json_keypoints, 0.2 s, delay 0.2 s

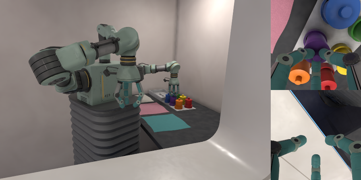R 382 -131 1169, 0 0 -100, 0 100 0, 39, tips 0 -28 146, 24 14 146, -24 14 146. L 13 678 979, 2 3 -100, -58 81 1, 10, tips 0 15 146, 11 -5 146, -11 -6 146. Base. Camera 919 -583 1396, -72 65 -24, 67 74 1
{"right": {"points": [381.9, -130.9, 1289.4, 381.5, -160.7, 1169.4, 381.6, -101.2, 1169.4], "thumb": [0.0, -27.9, 146.4], "index": [23.9, 13.9, 146.1], "middle": [-23.9, 13.9, 146.1]}, "left": {"points": [10.1, 674.7, 1099.1, 3.8, 690.2, 979.3, 21.5, 665.5, 979.0], "thumb": [0.0, 15.0, 145.7], "index": [10.5, -5.2, 146.0], "middle": [-11.3, -5.9, 146.3]}, "base": [0.0, 0.0, 0.000]}

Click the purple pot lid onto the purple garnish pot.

{"right": {"points": [381.9, -130.9, 1289.3, 381.5, -160.5, 1169.3, 381.6, -101.0, 1169.3], "thumb": [0.0, -28.0, 146.4], "index": [24.3, 14.0, 146.2], "middle": [-24.3, 14.0, 146.2]}, "left": {"points": [10.1, 674.8, 1092.1, 6.8, 686.1, 972.2, 18.4, 669.8, 972.0], "thumb": [0.0, 2.7, 140.5], "index": [-5.5, 2.9, 135.8], "middle": [4.8, 3.6, 136.6]}}
